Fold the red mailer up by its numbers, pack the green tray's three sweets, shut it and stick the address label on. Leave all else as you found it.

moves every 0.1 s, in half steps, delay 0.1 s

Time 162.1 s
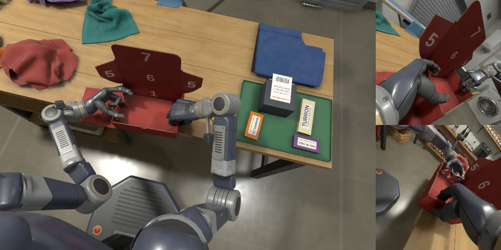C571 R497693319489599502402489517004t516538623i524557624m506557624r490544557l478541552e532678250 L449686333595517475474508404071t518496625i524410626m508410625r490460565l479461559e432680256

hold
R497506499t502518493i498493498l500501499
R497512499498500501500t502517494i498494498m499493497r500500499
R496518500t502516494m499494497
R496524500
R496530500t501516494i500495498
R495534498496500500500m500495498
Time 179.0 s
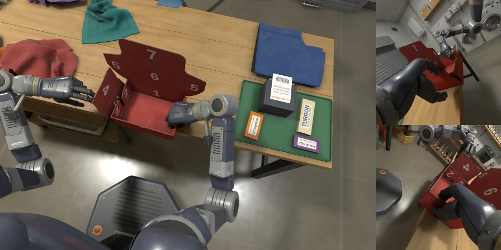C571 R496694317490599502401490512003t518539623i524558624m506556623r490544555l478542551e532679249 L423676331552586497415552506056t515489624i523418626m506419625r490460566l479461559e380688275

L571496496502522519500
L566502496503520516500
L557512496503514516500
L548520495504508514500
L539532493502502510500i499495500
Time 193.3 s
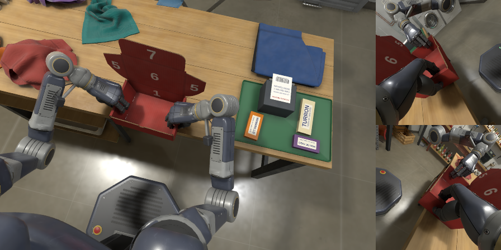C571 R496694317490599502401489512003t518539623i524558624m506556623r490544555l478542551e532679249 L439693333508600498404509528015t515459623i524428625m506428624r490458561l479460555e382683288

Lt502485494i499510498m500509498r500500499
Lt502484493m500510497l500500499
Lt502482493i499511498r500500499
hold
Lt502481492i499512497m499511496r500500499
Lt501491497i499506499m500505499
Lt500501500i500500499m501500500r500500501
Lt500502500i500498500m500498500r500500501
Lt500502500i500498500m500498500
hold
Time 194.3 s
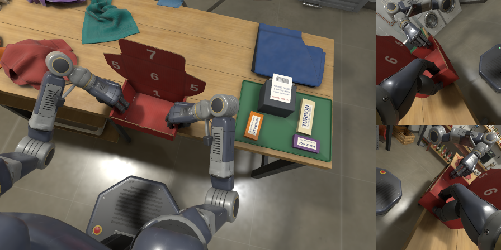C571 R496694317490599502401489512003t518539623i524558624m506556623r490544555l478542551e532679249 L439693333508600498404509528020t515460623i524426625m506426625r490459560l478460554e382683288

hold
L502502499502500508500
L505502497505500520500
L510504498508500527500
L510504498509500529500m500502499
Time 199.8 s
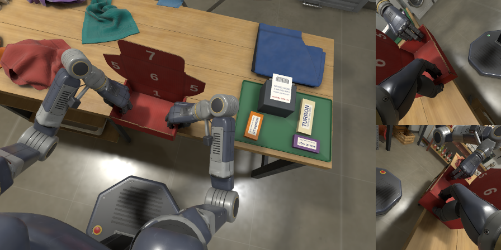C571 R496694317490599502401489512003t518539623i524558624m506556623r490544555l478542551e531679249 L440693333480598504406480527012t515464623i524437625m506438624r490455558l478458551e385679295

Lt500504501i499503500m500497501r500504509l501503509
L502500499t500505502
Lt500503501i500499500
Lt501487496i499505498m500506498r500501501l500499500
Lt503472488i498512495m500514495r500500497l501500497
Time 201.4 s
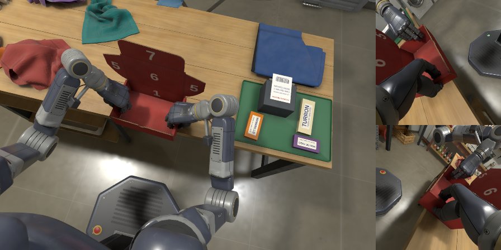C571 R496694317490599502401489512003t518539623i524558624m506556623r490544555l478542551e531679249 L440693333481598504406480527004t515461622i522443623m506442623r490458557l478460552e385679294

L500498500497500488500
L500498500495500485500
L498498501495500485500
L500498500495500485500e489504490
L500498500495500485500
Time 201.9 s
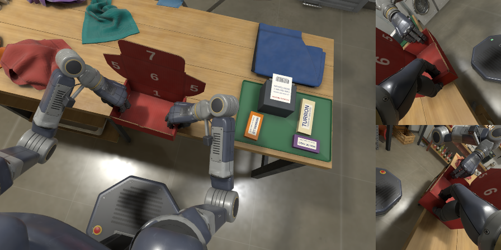C571 R496694317490599502401489512003t518539623i524558624m506556623r490544555l478542551e531679249 L440693333492600501404492527004t515461622i522442624m506442623r490457556l478459551e383681292

L498498501495500485500
L498498501495500485500
L500496500495500485500
L498496501495500485500
hold
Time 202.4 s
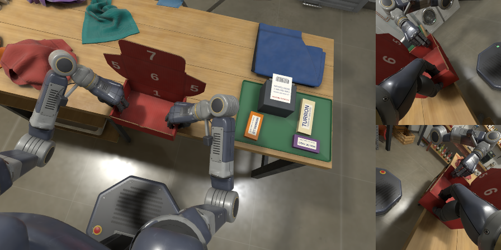C571 R496694317490599502401489512003t518539623i524558624m506556623r490544555l478542551e531679249 L440692333506600497404506528004t515460622i522442624m506442624r490456557l478459551e382682289

L500500500498498496500t504471485i499515494m500513493l500499499
hold
hold
hold
L501504497t502474487i496513494m498512493
L501512497t502479491i497510496m498510495
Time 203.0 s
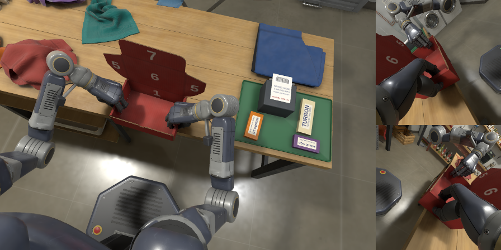C571 R496694317490599502401489512003t518539623i524558624m506556623r490544555l478542551e531679249 L440692333508600497404509527003t516460622i525442624m507442624r490456556l478458551e382682288

L502516499t501482492i498509496m499508495
L502518499t501484494i499508497m499507496
L502524499t501486495i499507498m500506497
L502528499i499506498m500504498
L502528499t501487495i499505498
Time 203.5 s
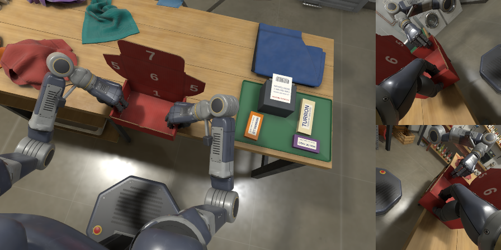C571 R496694317490599502401489512003t518539623i524558624m506556623r490544555l478542551e531679249 L440693333509600498404510528004t516461622i524442624m506442624r490456556l478458550e382683287

Lm499503498
Lt501488495
Lt501488496i499504498
hold
Lm500503499
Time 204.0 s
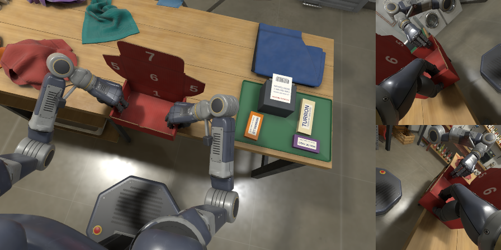C571 R496694317490599502401489512003t518539623i524558624m506556623r490544555l478542551e531679249 L440693333510600499404510528005t516462622i524442624m506442623r490456556l478458550e382683287

Lt501488496i499504499
hold
hold
hold
R498514496 L500514500
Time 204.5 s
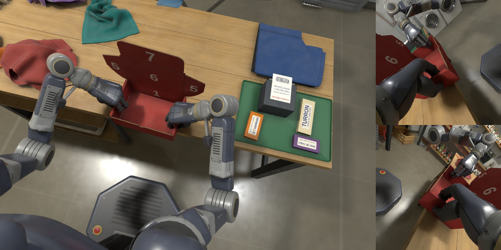C571 R496694317490599502401489512003t518539623i524558624m506556623r490544555l478542551e531679249 L440693333510600499404510528005t516462622i523442624m506442623r490456556l478458550e382683287

R500504500 L499504503
R503502516498496501500 L503502516496496500500
R508502536 L508502532497494499500t501489496
R511502548500494500500 L510502537498494501500
R511502548500494500500 L510502537498494501500
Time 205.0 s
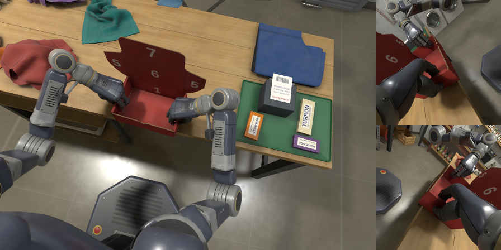C571 R498694324490599500401490510003t518539623i524559625m506556623r490543556l478542551e534675255 L441693339509600497404509525005t516462622i523442624m506441624r490456556l478458550e382681291

R511502548501494502500 L509502538497494499500
R511504543501494502500 L510502535499494498500
R506508528500496500500 L506504522
R501516511 Lt501491498
R496522502 L500502500500498500500t500497499i500501499m500501499
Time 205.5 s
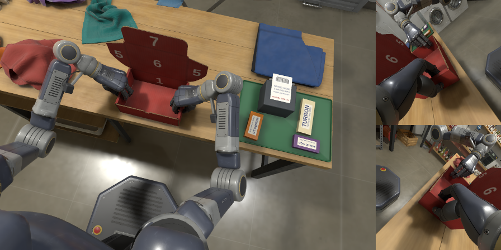C571 R500694333489599500401489506003t518539623i524559625m506556623r490543555l478542551e535670263 L443693346509600497403510522006t516462623i523442624m506441624r490456556l478458550e383678296

R496526500 L500498500t500501500i500499500m500499500
R496528500 L500474500t500502500i500498500m500498500
L499444503t500503500i500497500m500497500
L493434508495494498500t500504500i500496500m500496500
L484442512490490498500t500514501i500487501m500488501r500502504l501502503
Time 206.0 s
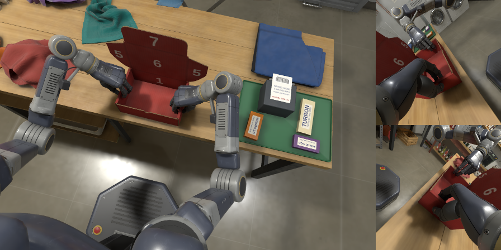C571 R500694333489599501401489505003t519539623i524559625m506556623r490544555l478542551e535670263 L442682346510599495402511518015t515467623i523437624m506436624r490457556l478458551e383675300

L475454518485484496500t500520501i500482501m500482501r500501504l501503504
L469464523481476493500t500518501i500485501r500501504l500501504
L464468527479472492500r500503504l500501502
L462470528476474491500i500497500m500497500r500502504l500500502e473484513
L462470528476474491500t500502500r500501505e465482514
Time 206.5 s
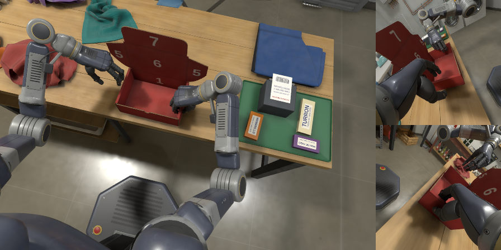C571 R500694333489599501401489505003t519539623i524559625m506556623r490544555l478542551e535670263 L434673352518596481402518497052t515487624i523420626m506419625r490460563l478461555e380671304

Re502502495 L462470527477472493500r500500502l501500502e472484511
L462470527479474492500r500500502
L462470528479474492500l500500502
L465474529477474493500l500500502
L470476529477474493500
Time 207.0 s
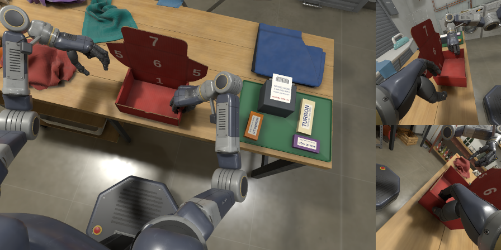C571 R500694333489599501401489505003t519539623i524558625m506556623r490544555l478542551e536669263 L424664358532589468408522468054t515488624i523419626m506419625r490460566l478461558e374666307

L478484534479472492500
L485492540479472492500l500500501
L495498546479474492500
L503504549477474493500
L506508552477474493500
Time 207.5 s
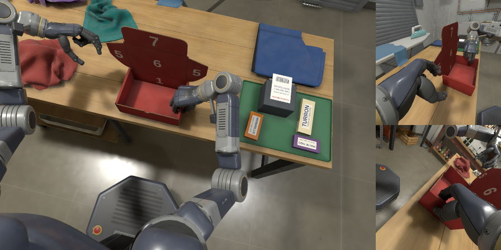C571 R500694333489599501401489505003t519539623i524558625m506556623r490544555l478542551e536669263 L422661369548578460421518442054t515488624i523419626m506419625r490460566l478461560e374663309

L506508552480474494500
L508508551480472494500
L508508551479472492500
L506510552479472492500
L506508550479474492500
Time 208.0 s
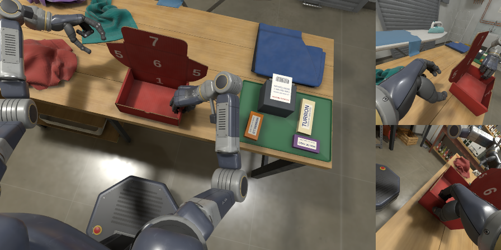C571 R500694333489599501401489506003t519539623i524558625m506556623r490544555l478542551e536669263 L424663383564565459440509421054t515488624i523419626m506419625r490460566l478461560e376659313

L507508548480476494500
L506508541482478495500
L504504529488484497500
L502502514495492498500
L503502505499496498500
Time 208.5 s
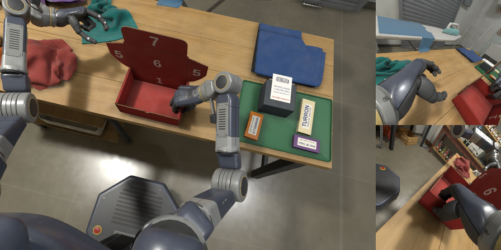C571 R500694333489599501401489505003t519539623i524558625m506556623r490544555l478542551e536669263 L425664393573556462454500411054t515488624i523419626m506419625r490460566l478461560e378656315

hold
hold
hold
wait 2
L543516498499502503500
L582530491499504503500
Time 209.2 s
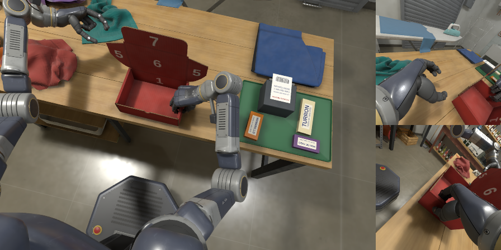C571 R499694333490599501401489506003t519539623i524558625m506556623r490544555l478542551e536669263 L431666392573557461453500412054t515488624i523419626m506419625r490460566l478461560e379657315

L584532472501504502500
L556524454e511548466
L525514440e494554454
L506506431500500500500e493554451
L512506431e500550452
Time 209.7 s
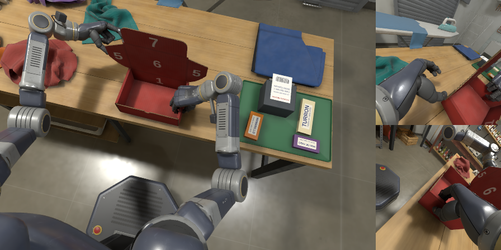C571 R499694333489599501401489505003t519539623i524558625m506556623r490544555l478542551e536669263 L441670380572558461453500412053t515487624i523419626m506419625r490460566l478461560e383670305

L528508436t501500500i500501500m500501500
L548510451
L558514464t502498501i500503500m500503500
L548512480t502493500r500500499
L533508491t502484498i500507499m500506499r500500497l501500498
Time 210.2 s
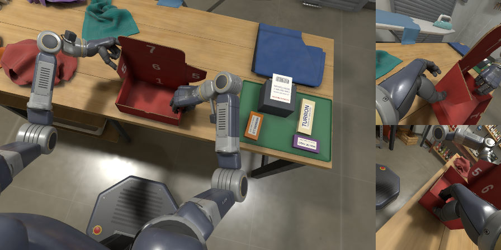C571 R500694333489599501401489505003t519539623i524558625m506556623r490544555l478542551e536669263 L452673368572557461452500412047t515483624i523422625m506422625r490460566l478461560e386677297

L527506496t502473494i499513498m500512497
L528506498t502478495i499511498r500500497l501500497
L528504503t500488498m500507499r500500497
L527502505t500493499i500507499m500504500r500500497l500500498
L523500507t500494499i500507499m500504500l500500498
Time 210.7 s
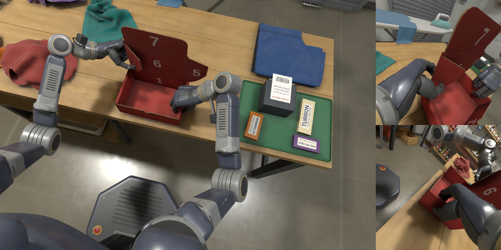C571 R500694333489599501401489506003t519539623i524558625m506556623r490544555l478542551e536669263 L459673368572557461452500412015t516464621i523434623m506434623r490460561l479461556e388677298

L519500509t501492498i500507499m500505499r500499498l500500498
Lt501490497i500506499m500506499r500499498l500499498
Lt501495499i500502500m500503500r500499498l500499498
Lt500500501i500500501m500500502r500499498l500499498
Lt501491497i500505499m500503500
L503502501t502486495i499507498m500505498r499499499
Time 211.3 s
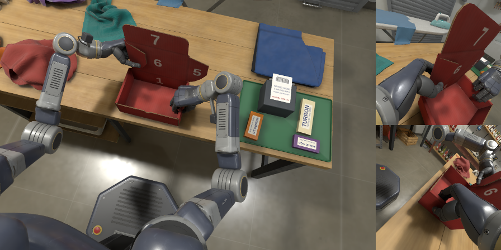C571 R500694333489599501401489506003t519539623i524558625m506556623r490544555l478542551e536669263 L461673369572557461452500412008t515462622i523439624m506439623r490459558l478459553e389676299

Lt502482493i499510497m500508497
Lt502482493i499510497
Lt503481492i499511497m500507498
Lt503479491i498513496m499508497
Lt503478490i498514496m499509496r500499500
Lt503476489i498514495m499510496
Lt503474488i498515495
Lt504473487i498516494m500511495
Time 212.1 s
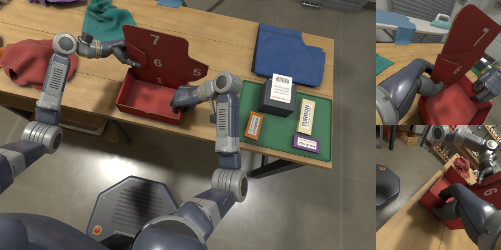C571 R500694333489599501401489506003t519539623i524558625m506556623r490544555l478542551e536669263 L461673369572557461453500412003t516460622i523441625m506443623r490458557l478459552e389676299

Lt504472486m500512494r500500499l500499499
Lt504471485i498517493
hold
Lt504469484i497517493m499513493r500499499
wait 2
Lt502483493i498509497m501506497
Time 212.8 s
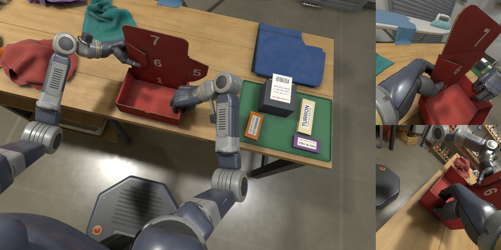C571 R500694333489599501401489506003t519539623i524558625m506556623r490544555l478542551e536669263 L461673369572557461453500412003t516460622i524441625m504444623r490457556l478458551e389676299

Lt500501500i501500500m501500500r500501500
Lt500502500i501499500m501498500
Lt500502500i501498500m500497500
Li500498500m500498500
hold
L498502501t501502499i500497500m500498500
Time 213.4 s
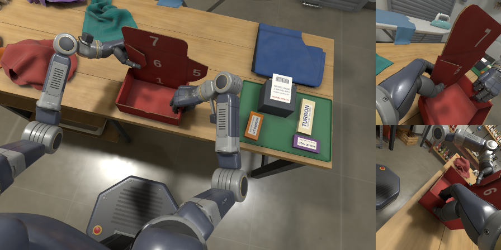C571 R499694333489599501401489506003t519539623i524559625m506556623r490544555l478542551e536669263 L461673369572557461452500412010t516465623i524438625m505441623r490458556l478458551e389676299

L493502499
L490504498t500507500i500495500m500494501r500501502l500501501
L490504498t499508501i500495500m501494501r500501506l501502505
L488502499t499511501i499493500m501492501r500501506l500501503
L488500497t499509501i499497500r500501503l501502503
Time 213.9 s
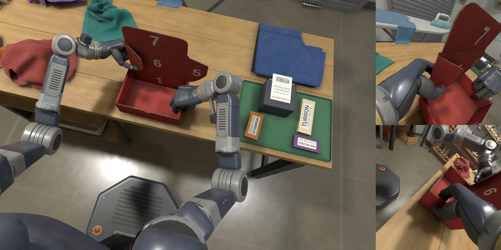C571 R499694333489599501401489506003t519539623i524559625m506556623r490544555l478542551e536669263 L459674368572557461452500412026t516474623i524432625m506434624r490459560l478460554e388677298

L486500498t499509501i500496501m500494501r500500502l501502503
L486500498r500500502
L486498498t499507500i500495500m500494500r500500502l500500502
L484496499m500496500r500500502
L479496503t500502500i500495500m500495500r500500502l500500501
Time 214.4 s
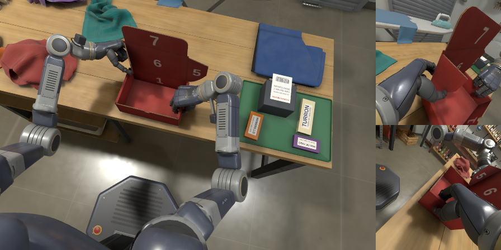C571 R499694333489599501401489506003t519539623i524559625m506556623r490544555l478542551e536669263 L455673367572557461452500412048t514487624i524425625m506425625r490459564l479462558e387678297

L472496506t501499500l500500501
L466494511t501500500i500495500m500495500
L462490518l500499501
L452488515501500502500t500506500i500492500m500492500
L443488504501498506500t500514500i500486500m500485500
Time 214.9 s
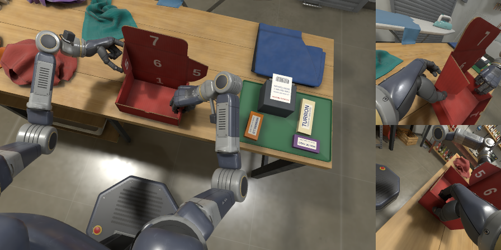C571 R499694333489599501401489506003t519539623i524559625m506556623r490544555l478542551e536669263 L445671370572558461452500412056t515489624i524417626m506418625r490459566l478461559e384676299

L451492489503494512500t500516500i500484500m500484500
L475498479505488520500
L497504470505486526500
L505506467509486529500
L506508466509486529500e494514478
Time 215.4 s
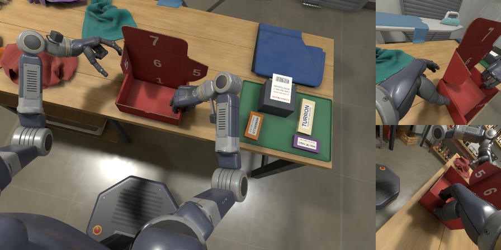C571 R499694333489599501401489506003t519539623i524559625m506556623r490544555l478542551e536669263 L438671364562573471462496408088t515505624i524402626m506402625r490459566l478461560e382679294

L506508466508486527500
L506506466508486527500
L508508465506486528500
L509506467506486528500
L507506468507488525500
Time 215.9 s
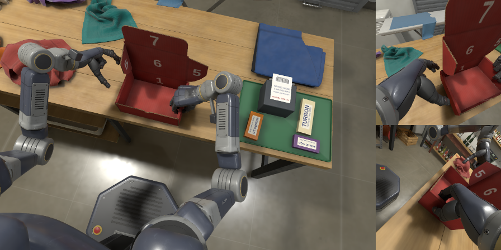C571 R499694333489599501401489506003t519539623i524559625m506556623r490544555l478542551e536669263 L439673356546587483475495403088t515505624i524402626m506402625r490459566l478461560e382682289

L504506476507490519500
L503504488503494512500
L500502496
hold
hold
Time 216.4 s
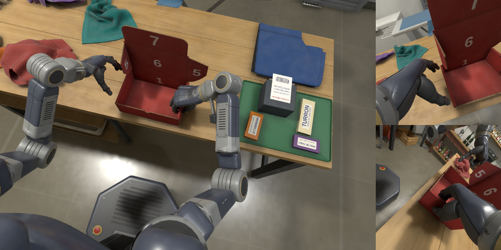C571 R499694333489599501401489506003t519539623i524559625m506556623r490544555l478542551e536669263 L439674352536593490482496402088t515505624i524402626m506402625r490459566l478461560e383682289

hold
hold
hold
L501502502
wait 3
R497514497
R502504499497498499500
R518502510498490501500
R539502522500482500500
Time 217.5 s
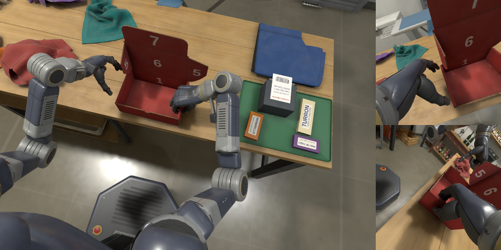C571 R500694333490599500401490504003t519540623i524559625m506556623r490543556l478542551e537668265 L440675352536593489482496402088t515505624i524402626m506402625r490459566l478461560e383682289

R548502528500476500500
R550504532500474500500
R549504535500474500500
R546504532500476500500
R529504520500486500500
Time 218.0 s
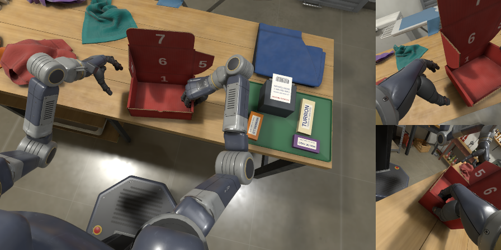C571 R513694342489599498402489482003t518540623i524559625m506556624r490543556l478542551e538654278 L440674352536593489482496402088t515505624i524402626m506402625r490459566l478461560e383682289

hold
hold
hold
R501500497 L483500506
R501498497t501525488i497487495m500489494 L466500513501502502500
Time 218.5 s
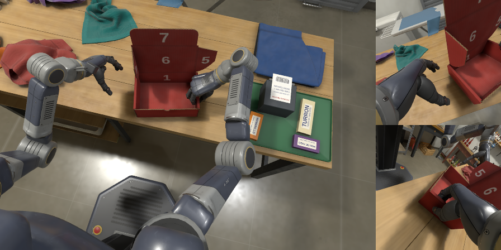C571 R515694343490599497403489478003t518540623i524559625m506556624r490543556l478542551e537652280 L439675352536593489482496402088t515505624i524402626m506402625r490459566l478461560e383682288

Rt500509497i499495499m500496499 L458500515
R499492498t500499500i500501500m500501500 L458500513500502500500
R498468496t500498500i501502500m499502500 L458500513500502500500
R498442496t500497499i500503499m499503499 L458500515500502500500
R499438489500504500500t500497500i500504500m500504500 L458498515500502500500
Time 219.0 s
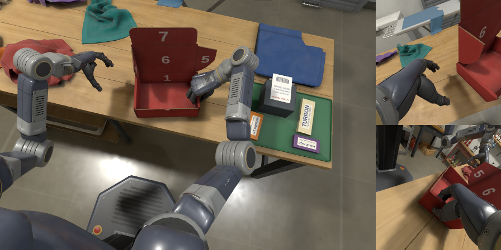C571 R515687343490599497403489479009t519537623i524562625m506559624r490543556l478542551e538651280 L427675357535593489480496402088t515505624i524402626m506402625r490459566l478461560e379682288

R503446477499512498500t499493500i500505500m500505500r500499502l500499502e528494479 L462498513
R516466458498522496500t498485501i500512500m500513501r500499504l500499503e546504448 L477498506
R533484443498528496500t498478501i500519500m500520501r500498507l501498506e556510426
R555494437499528498500t498476501i500522500m500523501l501499504e555508418 L501500497
R570494437499528498500i500513500m500515500r500500504l500500503e552498417
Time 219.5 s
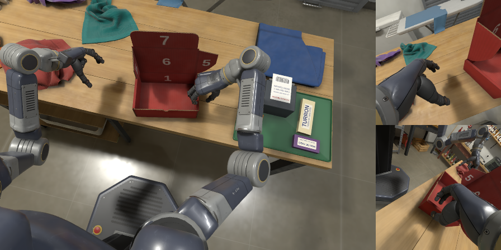C571 R520679334492600498400492496045t516518624i524579625m506577625r490541561l478540556e550652265 L422675359536593488480496402088t515505624i524402626m506402625r490459566l478461560e378682288

R577494438499528498500r500500502l500500502e544494418
R579494437499526498500r500500502e539488418
R579494437498526496500e530490422
R579492437498526496500r500499501l501500501e520496429
R579492437498526496500r500499501e513498432
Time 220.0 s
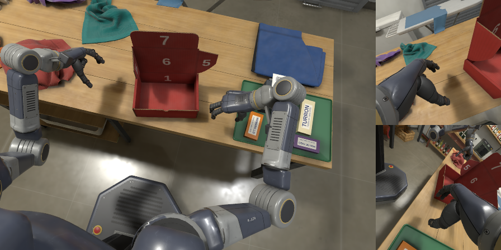C571 R542678317494600499402495521068t515505624i524588625m506588625r490541565l478540558e560650242 L422675359535593488480496402088t515505624i524402626m506402625r490459566l478461560e378682288

R578492440500528496500e516484429
R578492440500528496500e513482432
R580492439498526496500l500499501e506486442
R581494443498526496500e503488454
R585494450498524496500e504486465
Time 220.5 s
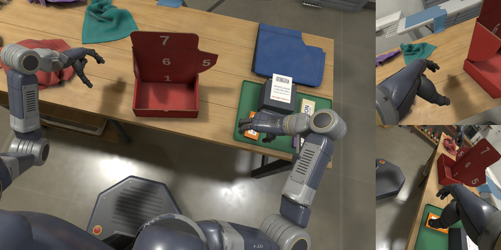C571 R565676301497600500411497546068t515505624i524588625m506588625r490540566l479539559e563647225 L422675359535593488480496402088t515505624i524402626m506402625r490459566l478461560e378681288

R582494458498522496500e506482480
R575494467499520498500e506482489
R550496479499512498500e505486496
R522498490499506498500e504492498
R505498496
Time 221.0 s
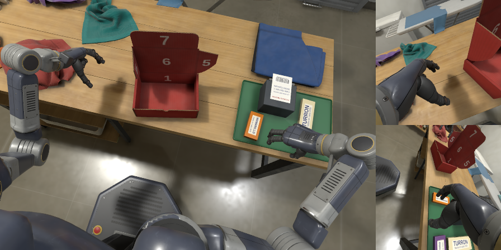C571 R583675293499600499420499560068t515505624i524588625m506588625r490540566l479539560e564643222 L422675359535593488480496402088t515505624i524402626m506402625r490459566l478461560e378682289

hold
hold
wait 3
R497498497 L497498497
hold
R498498496
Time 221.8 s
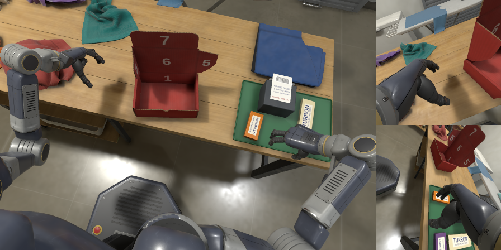C571 R584675292499600499420500560068t515505624i524588625m506588625r490540566l479539560e564643221 L422674359535593488480496402088t515505624i524402626m506402625r490459566l478461560e378682289

hold
hold
hold
B500494504
L497500497 B499485510
B499473518
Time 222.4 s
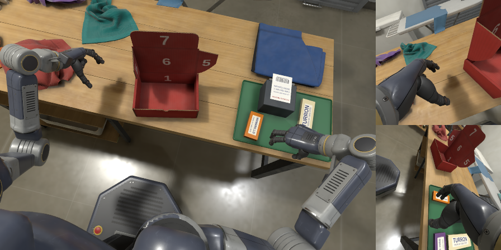C571 R585675294500600499419500559068t515505624i524588625m506588625r490540566l479539560e567643222 L422675358536593489481496402088t515505624i524402626m506402625r490459566l478461560e380682287

B499463524
B499454530
B499447535
B499442539
B499439541
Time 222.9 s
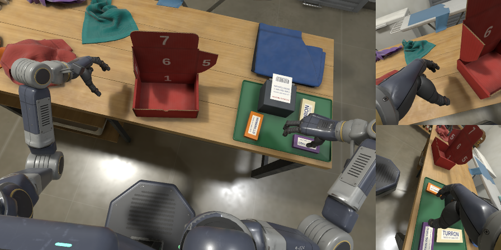C571 R601675305499600499413500549068t515505624i524588625m506588625r490540566l479539560e591643232 L432675349537593493493496400088t515505624i524402626m506402625r490459566l478461560e397682274

B499438542
B499439541
B499442539
B499447536
B499453532
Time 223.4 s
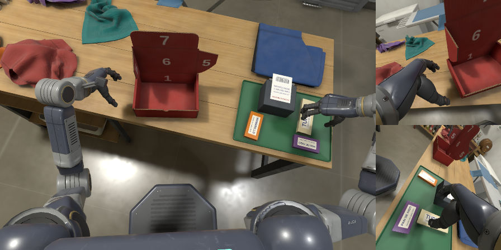C571 R619675322499600499407500536068t515505624i524588625m506588625r490540566l479539560e619643248 L445674340537593499508496400088t515505624i524402626m506402625r490459566l478461560e422682260

R495496498 B499461526
B499470520
B499481513
hold
hold
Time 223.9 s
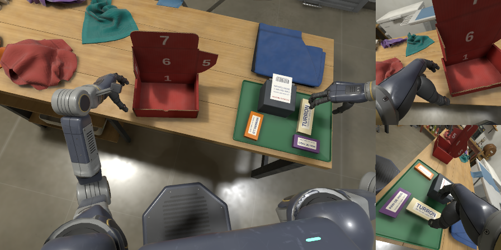C571 R625675330499600499404500530068t515505624i524588625m506588625r490540566l479539560e631643256 L450675337537593501514496401088t515505624i524402626m506402625r490459566l478461560e433682256

hold
hold
hold
hold
hold
